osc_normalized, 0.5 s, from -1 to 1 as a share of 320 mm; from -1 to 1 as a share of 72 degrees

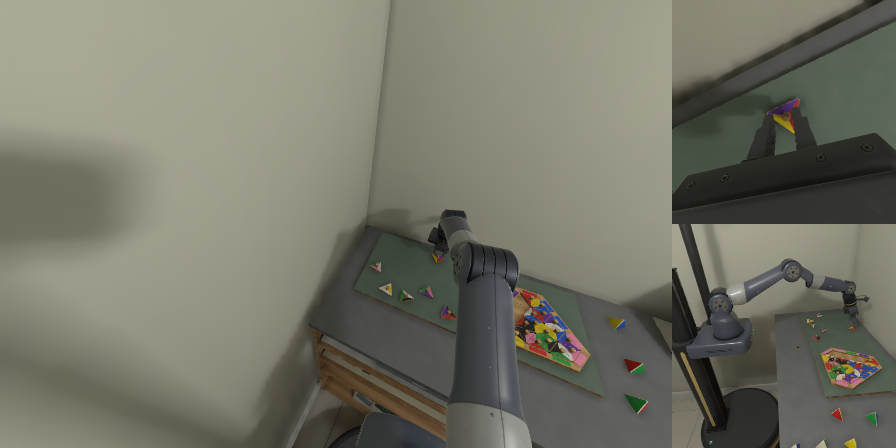R 782 88 58, 29 -5 -96, -16 -99 0, 23. Base. Camera 18 191 768, 68 33 -66, 44 -90 0

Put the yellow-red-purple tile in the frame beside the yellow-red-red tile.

[-0.003, -0.002, -0.037, 0.000, 0.000, 0.000, 0.57, 0.000, 0.000, 0.000]
